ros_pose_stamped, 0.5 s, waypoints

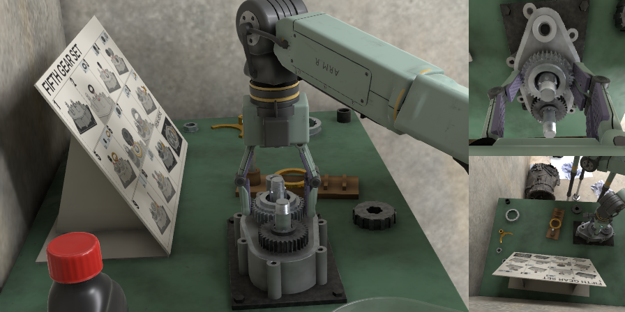R 583 213 84, 0 0 -100, -90 -44 0, 73. Base. Camera 218 1015 527, 43 -81 -39, -89 -45 -5
pose: {position: {x: 0.5831, y: 0.2125, z: 0.0835}, orientation: {x: -0.847, y: 0.531, z: -0.001, w: 0.000}}
gripper: {position: 0.0726}
base: {forward: 0.0000, left: 0.0000, turn_left: 0.000}

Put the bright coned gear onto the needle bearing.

pose: {position: {x: 0.5832, y: 0.2126, z: 0.0761}, orientation: {x: -0.847, y: 0.531, z: -0.001, w: 0.001}}
gripper: {position: 0.0868}
base: {forward: 0.0001, left: -0.0001, turn_left: 0.000}
